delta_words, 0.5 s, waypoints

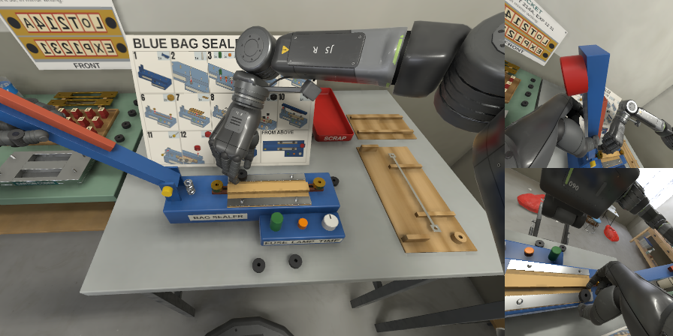R -18 360 287, 1 100 0, -48 0 -88, 18, tips 15 24 125, 15 70 125, 6 43 74, -10 40 66, -21 40 59. L -290 203 245, 98 17 4, 4 0 -100, 16, tips 15 -25 124, 15 -66 126, 6 -45 62, -10 -43 55, -22 -41 51. Base. Head -4 40. Camera 446, 1 77 64, 100 -1 0

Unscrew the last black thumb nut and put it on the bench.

R left 1 up 1 near 1 cw 67t500499500i501500500m500500500r500500499l500500500 L right 0 close 15t502485497i502516496m500500500r500500500l500500500 B500500500
